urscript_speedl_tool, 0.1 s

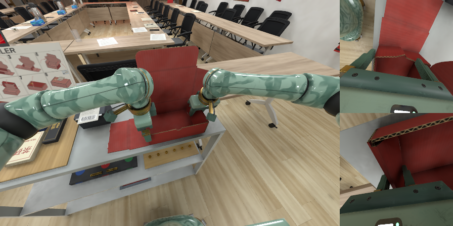R 119 397 355, -14 96 25, -96 -8 -26, 32. L -95 361 260, -5 99 16, -28 -16 94, 110. Base. Head -8 48. Camera 437, 0 75 67, 100 0 0

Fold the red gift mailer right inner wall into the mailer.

speedl(in_tool([-0.008, -0.010, 0.024, 0.24, -0.36, -0.01]), a=5) # right
rq_move(191) # right
speedl(in_tool([0.000, 0.000, 0.000, 0.00, 0.00, 0.00]), a=5) # left
rq_move(0) # left
set_base([0.000, 0.000, 0.00])
set_head([0.00, 0.00])
